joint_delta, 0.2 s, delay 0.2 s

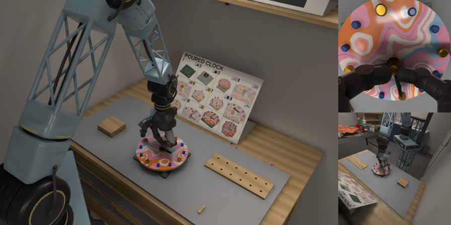R joints -34 33 3 120 -3 27 -64, 510 331 948, 0 0 -100, -23 97 0, 6, tips 0 -17 157, 30 95 176, 0 13 159, -30 95 176. Torso joints 583. Camera 164 -515 1778, 32 74 -59, 92 -39 2

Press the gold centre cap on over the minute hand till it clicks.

R502495502500500507500494t500512494i500501500m500481490r500500500 T499
